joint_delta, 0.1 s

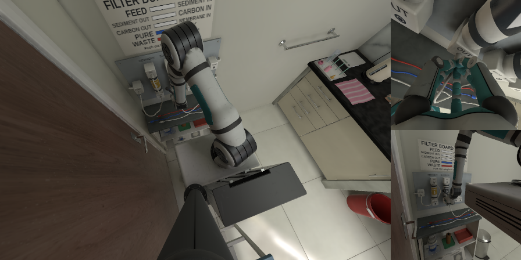R joints -18 51 122 23 -42 105, 613 108 183, 74 -4 -67, -25 -94 -23, 4, tips 0 -9 144, 10 -3 145, 5 7 144, -5 10 146, -12 -5 145. Torso joints 893. Base. Camera -3 170 1013, 34 -12 -93, -31 -95 0

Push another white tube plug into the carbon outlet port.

R500506496497488504506t500490501i507498500m505508501r494504499l494499499
